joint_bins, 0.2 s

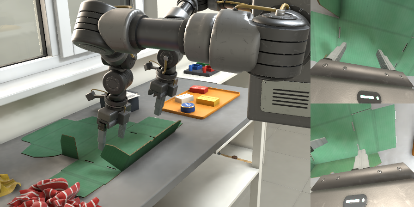R joints 101 14 -115 113 -68 -14 12, 502 -117 95, 26 -2 -96, -8 -100 0, 0. L joints 95 4 -119 85 -59 -4 -13, 581 59 48, 21 -1 -98, -8 -100 0, 90. Torso joints 776. Base. Camera -42 932 547, 44 -83 -34, -89 -45 -4

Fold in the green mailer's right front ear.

127 123 121 167 120 106 171 1 122 126 125 123 132 124 126 209 127 128 128 128
